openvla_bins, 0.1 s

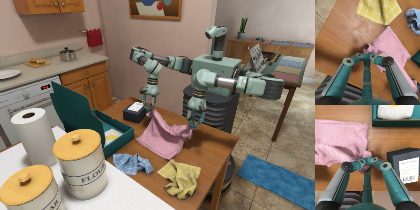R -49 21 1086, -13 94 31, -39 -34 86, 0, tips 0 -7 147, 6 3 148, -9 5 148. L 179 101 936, -13 94 32, -83 7 -55, 0, tips 0 8 147, 4 -6 148, -6 -5 147. Base. Camera 710, -1 -87 -50

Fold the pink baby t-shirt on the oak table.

133 129 135 130 129 127 88 128 128 128 128 128 128 128 128 128 132 130 135 130 129 127 84 128 128 128 128 128 128 128 128 128 128 128 128
